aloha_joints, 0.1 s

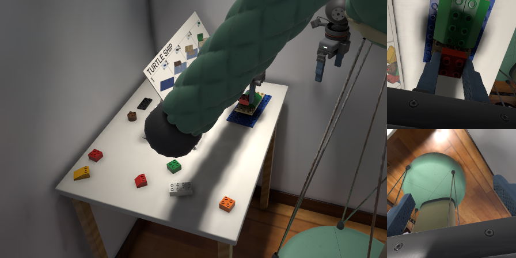R joints -30 15 -10 133 8 -101 18, 320 -225 852, 0 0 -100, -1 -100 0, 110. L joints 28 27 -74 106 34 -88 -1, 490 -11 780, 0 1 -100, -96 -29 0, 30. Torso joints 928. Base. Camera -155 839 1548, 56 -52 -65, -71 -70 -5
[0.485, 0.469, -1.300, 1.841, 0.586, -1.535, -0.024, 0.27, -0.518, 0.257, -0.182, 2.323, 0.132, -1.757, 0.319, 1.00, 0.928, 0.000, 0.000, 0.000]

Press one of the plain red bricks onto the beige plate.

[0.485, 0.469, -1.300, 1.842, 0.586, -1.535, -0.024, 0.01, -0.518, 0.257, -0.183, 2.323, 0.132, -1.757, 0.319, 1.00, 0.928, 0.000, 0.000, 0.000]
